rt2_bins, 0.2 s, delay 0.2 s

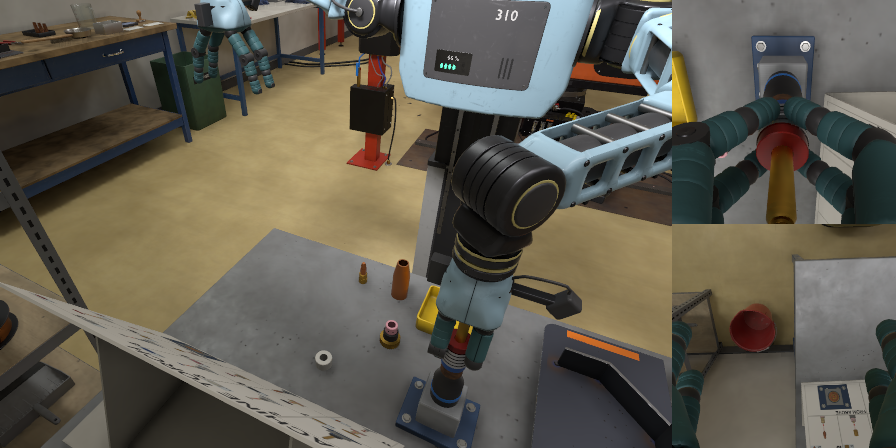R 365 -371 347, 0 0 -100, 0 100 0, 112, tips 19 -66 131, 19 66 131, -19 66 131, -19 -66 131. L 593 124 162, 0 0 -100, 100 2 0, 1, tips 19 7 129, 19 -10 130, -19 -13 130, -19 11 130. Base. Camera 914 136 554, -71 -39 -59, -48 88 0

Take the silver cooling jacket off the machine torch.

0 128 128 128 128 128 128 0 128 128 128 128 128 128 128 128 128 128 128 128 128 128 144 128 128 128 255 128 125 127 128 131 126 128 131 127 128 126 126 128 128 128
